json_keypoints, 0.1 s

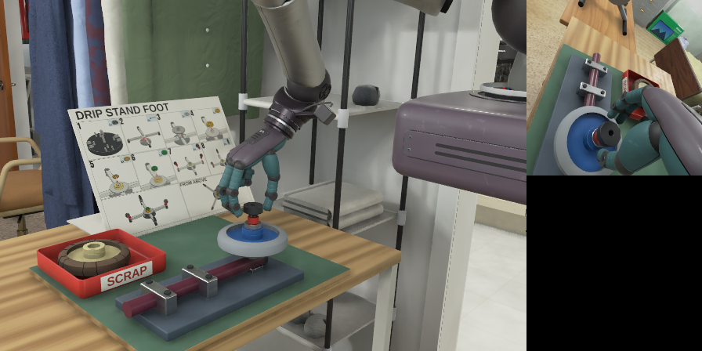R 477 61 147, 0 -1 -100, 28 96 -1, 45, tips 15 17 125, 24 76 125, 6 77 125, -10 40 66, -21 39 59. Camera -183 664 447, 70 -66 -26, -68 -73 3
{"arm": {"points": [477.2, 61.9, 266.8, 468.0, 30.1, 147.1, 486.3, 92.1, 146.6], "thumb": [14.9, 16.9, 124.5], "index": [24.0, 76.2, 125.0], "middle": [6.2, 76.7, 125.0], "ring": [-9.8, 40.3, 65.7], "little": [-21.4, 39.2, 59.4]}}

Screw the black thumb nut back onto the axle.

{"arm": {"points": [475.0, 62.1, 267.1, 483.8, 30.6, 147.2, 464.5, 92.1, 147.0], "thumb": [15.3, 16.8, 124.5], "index": [24.0, 76.0, 125.0], "middle": [6.1, 77.2, 125.0], "ring": [-9.9, 40.4, 65.8], "little": [-21.0, 39.3, 59.4]}}
